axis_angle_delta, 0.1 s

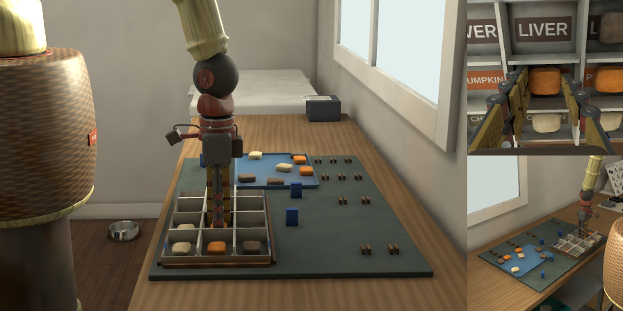R 496 -213 46, -1 0 -100, 5 -100 0, 40. Camera 583 -1283 487, -5 96 -28, 100 5 -2

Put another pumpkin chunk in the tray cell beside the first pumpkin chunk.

position: -0.1 0.0 -0.1; rotation: -0.28 -0.70 0.66 0.3; gripper: 5.5
